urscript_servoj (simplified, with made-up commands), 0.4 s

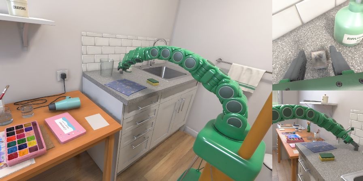R joints -7 22 -1 11 -53 12 -109, 1036 13 956, 73 -36 -58, -44 -90 0, 53. Camera 0 903 1340, 62 -68 -40, -69 -71 13
servoj([-0.1222, 0.3832, -0.0236, 0.1882, -0.9316, 0.2036, -1.8998])
rq_move(112)

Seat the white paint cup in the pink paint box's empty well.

servoj([-0.1145, 0.3881, -0.0261, 0.1880, -0.9446, 0.1979, -1.8872])
rq_move(121)
